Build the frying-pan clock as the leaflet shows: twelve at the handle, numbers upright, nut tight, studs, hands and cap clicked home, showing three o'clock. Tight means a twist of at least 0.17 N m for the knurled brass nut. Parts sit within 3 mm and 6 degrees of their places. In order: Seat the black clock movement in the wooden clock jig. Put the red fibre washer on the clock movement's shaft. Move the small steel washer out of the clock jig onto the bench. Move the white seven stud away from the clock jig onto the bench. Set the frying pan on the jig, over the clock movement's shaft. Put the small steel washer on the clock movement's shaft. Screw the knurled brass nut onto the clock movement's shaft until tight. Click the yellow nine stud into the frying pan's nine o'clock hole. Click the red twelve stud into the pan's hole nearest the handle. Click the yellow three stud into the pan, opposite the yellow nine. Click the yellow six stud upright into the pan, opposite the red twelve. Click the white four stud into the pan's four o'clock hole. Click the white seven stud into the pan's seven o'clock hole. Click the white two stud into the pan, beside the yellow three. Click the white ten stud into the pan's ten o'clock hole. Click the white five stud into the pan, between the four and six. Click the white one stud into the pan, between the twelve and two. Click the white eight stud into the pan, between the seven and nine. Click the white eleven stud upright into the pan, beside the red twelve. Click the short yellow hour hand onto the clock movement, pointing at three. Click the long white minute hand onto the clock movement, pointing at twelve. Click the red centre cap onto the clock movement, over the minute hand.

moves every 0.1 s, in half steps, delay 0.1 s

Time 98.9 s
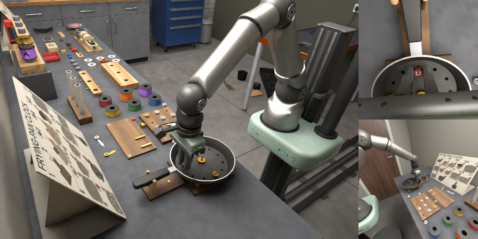C535 R512637385500600499446501584017e570533437

R499504498500500500500
R500508500
R500514500
R500510500
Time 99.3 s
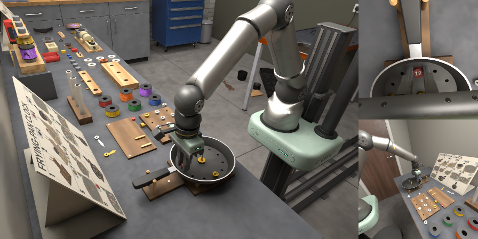C535 R512639384501600499446501584017e570534436

hold
hold
R500506500
R500510500
